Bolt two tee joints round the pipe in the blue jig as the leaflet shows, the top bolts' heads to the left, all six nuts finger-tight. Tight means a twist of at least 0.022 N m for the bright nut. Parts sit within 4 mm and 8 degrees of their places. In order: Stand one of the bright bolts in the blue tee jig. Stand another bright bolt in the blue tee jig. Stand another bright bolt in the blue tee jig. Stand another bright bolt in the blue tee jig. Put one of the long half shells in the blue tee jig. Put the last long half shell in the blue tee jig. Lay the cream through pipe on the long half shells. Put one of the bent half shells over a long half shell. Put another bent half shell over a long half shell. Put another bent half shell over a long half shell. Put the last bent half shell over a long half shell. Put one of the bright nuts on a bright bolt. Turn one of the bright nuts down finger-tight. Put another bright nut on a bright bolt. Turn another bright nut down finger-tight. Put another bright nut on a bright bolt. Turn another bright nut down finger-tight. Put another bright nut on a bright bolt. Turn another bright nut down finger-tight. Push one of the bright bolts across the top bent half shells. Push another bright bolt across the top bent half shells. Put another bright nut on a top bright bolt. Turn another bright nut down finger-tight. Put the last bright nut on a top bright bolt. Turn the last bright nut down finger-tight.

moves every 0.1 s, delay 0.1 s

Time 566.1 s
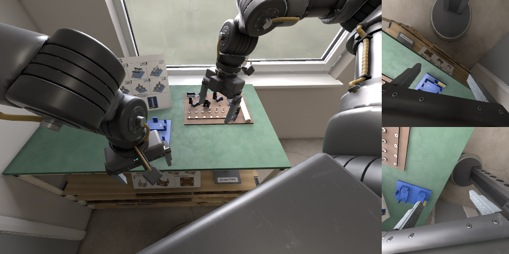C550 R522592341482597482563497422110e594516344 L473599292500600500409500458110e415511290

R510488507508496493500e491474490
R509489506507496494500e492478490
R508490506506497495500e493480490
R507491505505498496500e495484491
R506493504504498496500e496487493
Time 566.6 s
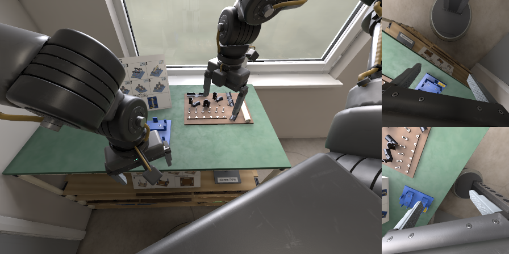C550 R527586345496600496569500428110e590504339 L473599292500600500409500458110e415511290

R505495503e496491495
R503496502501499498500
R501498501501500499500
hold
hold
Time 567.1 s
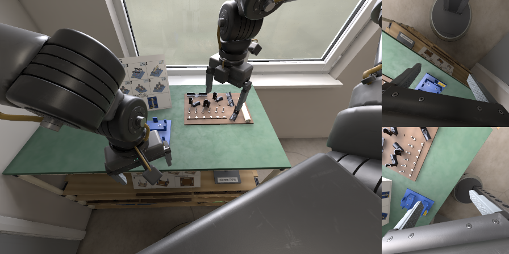C550 R529583347500600500570500429110e589500337 L473599292500600500409500458110e415511290

hold
L486497498500489500500e488488489
L471493497500477500500e474483480
R500499499 L455490495500464500500e458486474
L446488494500457500500e449493470
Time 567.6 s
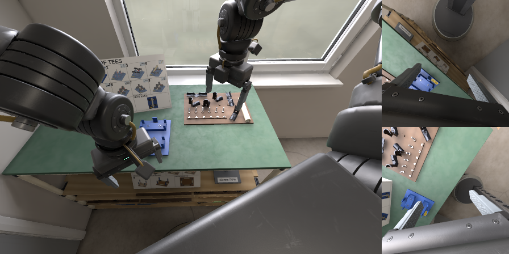C550 R529583347500600500570500429110e588500337 L466597292500600500420500440110e410507286

L440487495500453500500e444495463
L439487495500452500500e446496458
L439487494500451500500e453490451
L441487494500452501500e460488450
L441487494500452501500e463493450
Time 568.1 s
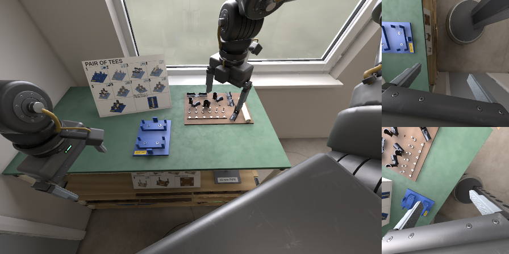C550 R529583347500600500570500429110e589500336 L437591289501600500490500401110e384504267

L441487494500452500500e470492449
L442487494500454500500e474494450
L446488495500457500500e482493455
R500500500 L453490495500463501500e488494464
L462491497500470501500e492496474
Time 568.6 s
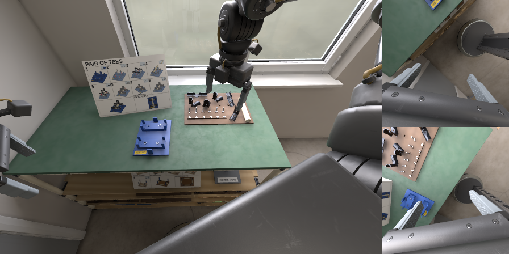C550 R529583347500600500570500429110e589500337 L408585287501600500564500423110e369501243

L473493498500480501500e495500484
L481496499500488501500
L490498499
L496499500
L500500500500500500500
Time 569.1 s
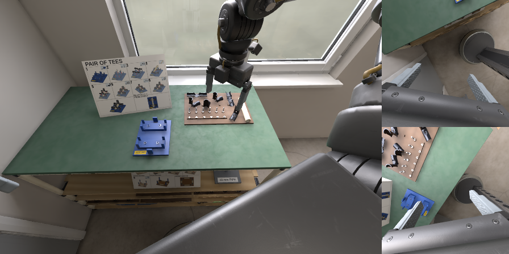C550 R529583347500600500570500429110e589500337 L397583286500600500582500442110e366500233

hold
hold
B500500498
B500500493
B500500485
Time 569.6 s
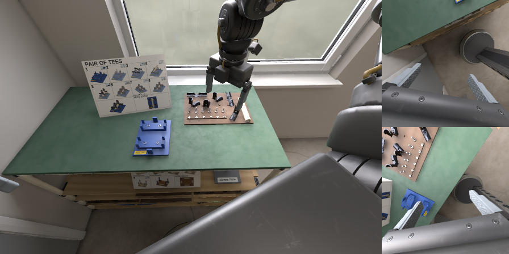C550 R529583347500600500570500429110e589500337 L397583286500600500582500442110e366500234

B500500476
L501499501 B500500468
R502500500 B500500461
B500500453
L501500500 B500500447
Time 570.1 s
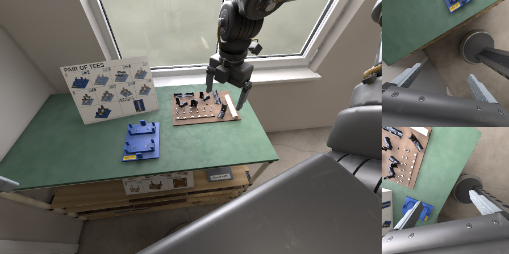C550 R529583347500600500570500429110e587500338 L397583286500600500582500442110e366500231

R501500500 B500500440
B500500435
L501500501 B500500429
B500500425
B500500421
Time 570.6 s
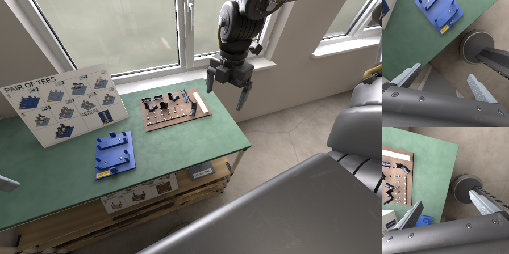C550 R529583347500600500570500429110e586500339 L398583286500600500582500442110e366500230

R501500499 B500500420
B500500417
B500500415
B500500414
B500500413
